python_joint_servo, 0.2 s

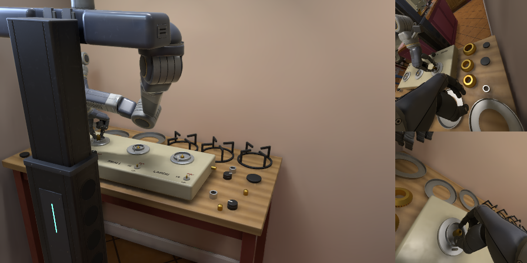R joints -47 47 -56 67 1 -106 102, 307 219 110, 0 0 -100, 97 -23 0, 11, tips 14 29 124, 15 65 125, 7 45 64, -10 43 56, -22 42 51. L joints 51 86 -109 43 112 -99 -159, 473 454 157, 15 8 -99, 85 49 17, 21, tips 15 -29 124, 23 -65 125, 6 -65 126, -10 -40 66, -21 -39 60. Torso joints 663. Base. Camera -706 -613 637, 87 32 -37, 36 -93 3
right.servo_j([-0.819, 0.821, -0.973, 1.162, 0.019, -1.858, 1.788])
right.gripper.move(0.011)
right.move_thumb(0.014, 0.029, 0.124)
right.move_index(0.015, 0.065, 0.125)
right.move_middle(0.007, 0.045, 0.064)
right.move_ring(-0.010, 0.043, 0.056)
right.move_little(-0.022, 0.042, 0.051)
left.servo_j([0.882, 1.503, -1.906, 0.746, 1.948, -1.733, -2.783])
left.gripper.move(0.021)
left.move_thumb(0.015, -0.029, 0.124)
left.move_index(0.023, -0.065, 0.125)
left.move_middle(0.006, -0.065, 0.126)
left.move_ring(-0.010, -0.040, 0.066)
left.move_little(-0.021, -0.039, 0.060)
torso.move(0.663)
base.move(0.000, 0.000, 0.000)

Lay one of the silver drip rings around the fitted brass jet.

right.servo_j([-0.618, 0.748, -1.116, 1.376, 0.018, -1.658, 1.432])
right.gripper.move(0.013)
right.move_thumb(0.015, 0.027, 0.124)
right.move_index(0.014, 0.066, 0.125)
right.move_middle(0.006, 0.044, 0.069)
right.move_ring(-0.010, 0.041, 0.061)
right.move_little(-0.021, 0.040, 0.055)
left.servo_j([0.882, 1.502, -1.906, 0.744, 1.947, -1.733, -2.784])
left.move_index(0.023, -0.065, 0.126)
